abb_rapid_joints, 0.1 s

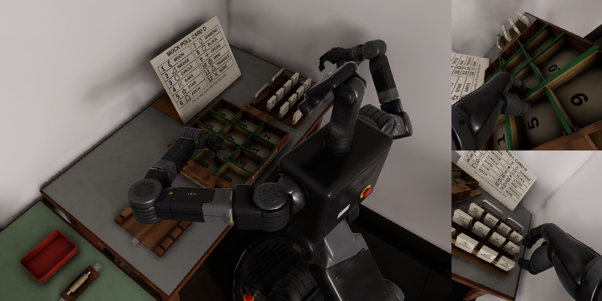R joints 1 51 44 106 74 -83 -21, 401 -525 159, 24 5 -97, 95 19 25, 30, tips 15 24 124, 24 70 125, 6 69 125, -10 40 66, -22 39 60. L joints 85 45 -97 108 90 -43 -19, 431 73 38, 2 0 -100, -21 98 0, 1, tips 14 -40 125, 24 -56 125, 6 -56 126, -10 -43 56, -22 -42 51. Torso joints 254. Base. Camera -261 634 1150, 48 -42 -77, -66 -75 1
T_ROB_R: MoveAbsJ [0.6,51.2,44.3,105.7,73.5,-83.0,-20.9], vmax, fine, tool0;
T_ROB_R: g_MoveTo 30.0;
T_ROB_R: Set_thumb [15.0,24.2,124.2];
T_ROB_R: Set_index [23.6,69.5,125.4];
T_ROB_R: Set_middle [6.0,68.8,125.3];
T_ROB_R: Set_ring [-10.0,40.3,66.0];
T_ROB_R: Set_little [-21.7,39.3,59.7];
T_ROB_L: MoveAbsJ [85.1,44.8,-96.5,108.2,89.7,-43.5,-18.7], vmax, fine, tool0;
T_ROB_L: g_MoveTo 1.1;
T_ROB_L: Set_thumb [14.4,-39.6,125.1];
T_ROB_L: Set_index [23.9,-55.7,125.1];
T_ROB_L: Set_middle [6.3,-55.8,125.8];
T_ROB_L: Set_ring [-10.3,-42.7,55.6];
T_ROB_L: Set_little [-22.2,-42.2,50.7];
Set_torso [254.1];
Set_base [0.0,0.0,0.0];

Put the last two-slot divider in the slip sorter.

T_ROB_R: MoveAbsJ [0.6,51.3,44.4,105.7,73.6,-83.1,-20.8], vmax, fine, tool0;
T_ROB_R: g_MoveTo 30.3;
T_ROB_R: Set_thumb [15.1,23.6,124.5];
T_ROB_R: Set_index [23.6,69.6,125.4];
T_ROB_R: Set_middle [6.0,69.0,125.4];
T_ROB_R: Set_ring [-10.1,39.9,65.4];
T_ROB_R: Set_little [-21.5,39.4,59.7];
T_ROB_L: MoveAbsJ [85.7,44.6,-98.1,108.0,89.7,-42.2,-18.8], vmax, fine, tool0;
T_ROB_L: g_MoveTo 0.0;
T_ROB_L: Set_thumb [15.4,-54.3,120.0];
T_ROB_L: Set_index [22.3,-49.1,122.8];
T_ROB_L: Set_middle [5.6,-47.4,121.8];
T_ROB_L: Set_ring [-10.6,-42.1,56.0];
T_ROB_L: Set_little [-21.8,-42.2,50.8];
Set_base [-0.1,-0.2,0.0];
